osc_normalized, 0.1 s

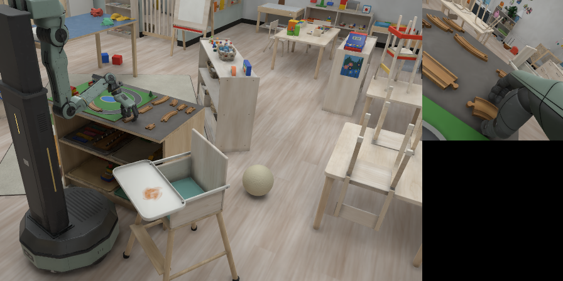R 459 -81 19, 1 0 -100, 19 -98 0, 52, tips 19 20 149, 31 92 150, 8 91 149, -13 49 80. Base. Camera -897 -1673 1095, 70 49 -51, 60 -79 7

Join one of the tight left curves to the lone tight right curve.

[0.000, 0.000, 0.000, 0.000, 0.000, 0.000, 0.29, 0.003, 0.006, 0.000, 0.000, 0.000, 0.000, 0.000, -0.010, -0.002, 0.000, 0.000, 0.000, 0.000, 0.000, 0.000]
